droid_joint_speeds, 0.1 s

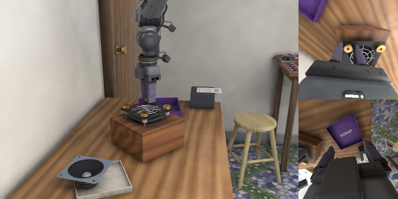R joints 85 9 -105 67 -73 1 149, 548 -58 244, 0 0 -100, 0 -100 0, 94. L joints 90 25 -133 85 -47 3 -163, 499 208 155, 0 0 -100, -71 71 0, 35. Torso joints 609. Base. Camera 219 1211 508, 25 -91 -33, -97 -26 -2

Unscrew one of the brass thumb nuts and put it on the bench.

[0.00, 0.00, 0.00, 0.00, 0.00, 0.00, 0.00, 0.00, 0.03, -0.03, -0.04, 0.00, 0.03, 0.02, -0.23, 1.00, 0.000, 0.000, 0.000, 0.00]
